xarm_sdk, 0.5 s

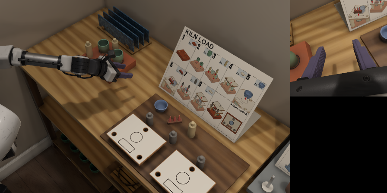R 799 -139 148, 69 -45 -57, -55 -84 -1, 52. Base. Camera -38 -662 1154, 57 30 -77, 45 -89 -1
arm.set_servo_cartesian([798.6, -138.7, 147.5, -179.2, -55.3, -33.8])
arm.set_gripper_position(403)
base.move(0.0, 0.0, 0.0)

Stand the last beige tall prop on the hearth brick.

arm.set_servo_cartesian([759.9, -268.2, 139.7, -179.6, -55.1, -50.0])
base.move(-0.1, -0.1, 0.0)
